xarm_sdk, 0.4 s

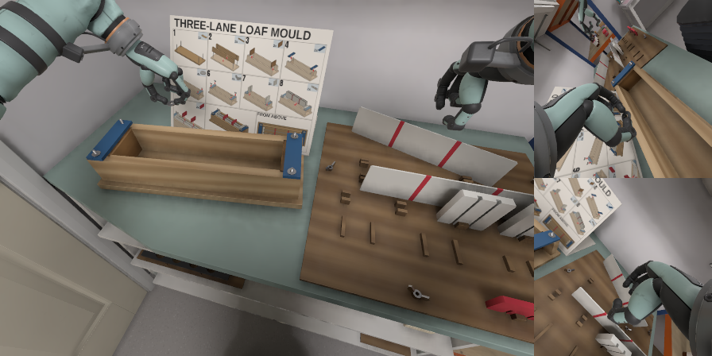R 467 -263 251, 0 0 -100, 99 -17 0, 15, tips 14 20 90, 14 59 91, 5 37 62. L 593 189 192, 0 0 -100, 8 100 0, 6, tips 15 -25 90, 15 -50 91, 6 -38 52. Base. Head 0 40. Camera 165 -1 467, 65 0 -76, 0 -100 0
right.set_servo_cartesian([466.5, -263.3, 251.1, 179.8, -0.2, 80.1])
right.set_gripper_position(158)
right.move_thumb(14.4, 20.3, 90.1)
right.move_index(14.3, 59.0, 91.3)
right.move_middle(5.3, 36.7, 62.0)
left.set_servo_cartesian([593.3, 189.3, 192.2, 180.0, -0.2, 175.5])
left.set_gripper_position(65)
left.move_thumb(14.9, -25.3, 90.4)
left.move_index(15.4, -50.2, 91.4)
left.move_middle(5.6, -38.0, 52.3)
base.move(0.0, 0.0, 0.0)
head.move(0.0, 40.1)

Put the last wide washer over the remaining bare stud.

right.set_servo_cartesian([466.5, -262.2, 251.4, 179.8, -0.1, 80.1])
right.set_gripper_position(159)
right.move_thumb(14.5, 20.3, 90.1)
right.move_middle(5.3, 36.7, 62.1)
left.set_servo_cartesian([632.1, 289.3, 159.2, 180.0, -0.2, 204.2])
left.set_gripper_position(0)
left.move_thumb(15.5, -29.6, 88.4)
left.move_index(16.0, -46.5, 89.9)
left.move_middle(5.6, -38.0, 52.2)
head.move(-0.1, 40.0)
